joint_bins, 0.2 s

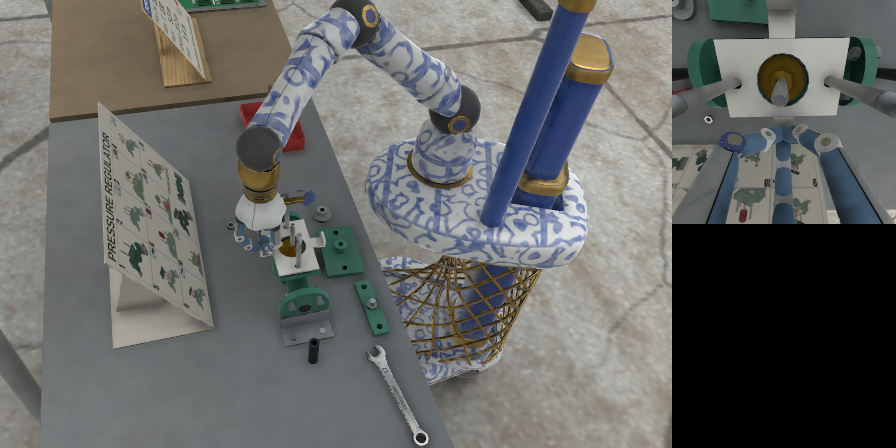R joints -12 44 57 85 -38 71 -10, 409 380 139, 0 0 -100, 11 99 0, 1, tips 0 -9 145, 6 1 145, -10 5 146. Torso joints 528. Base. Camera 221 1095 1063, 4 -65 -76, -99 -14 7

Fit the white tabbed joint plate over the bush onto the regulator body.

128 128 127 130 128 126 129 12 128 128 128 128 128 128 128 128 128 128 128 128 128
